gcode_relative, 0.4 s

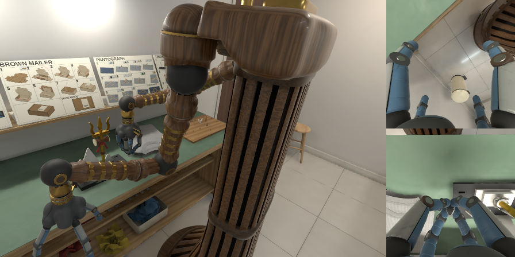R 541 78 98, -1 -1 -100, 81 58 -1, 7, tips 0 -14 178, 13 -1 177, -1 13 178, -13 1 177. L 305 549 67, 0 0 -100, 0 -100 0, 195, tips 0 110 179, 110 0 179, 0 -110 179, -110 0 179. Base. Camera -283 774 791, 47 -76 -45, -82 -56 10

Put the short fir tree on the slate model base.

T1 G91 G1 X-2.9 Y34.2 Z-20.0 A0.0 B0.0 C0.0 S0.0
T1 M100 (index) 0.1 1.2 0.1
T1 M100 (ring) 0.0 -1.0 0.0
T2 G91 G1 X0.0 Y0.4 Z-0.2
